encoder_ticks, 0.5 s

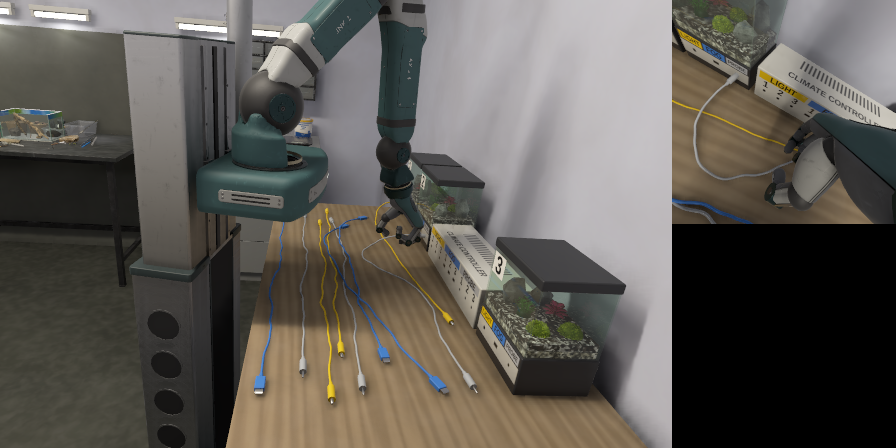R joints -35 34 143 -14 35, 309 215 82, -40 15 -91, 92 8 -39, 16, tips 17 25 106, 17 69 108, 7 44 74. Torso joints 721. Base. Camera 278 -789 491, -10 93 -35, 99 14 8
1648,2435,3673,1891,2450,16,17,25,106,17,69,108,7,44,74,721,0,0,2048

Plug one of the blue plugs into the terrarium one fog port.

1473,2468,3608,1831,2216,16,17,25,106,17,69,108,7,44,74,721,0,0,2048
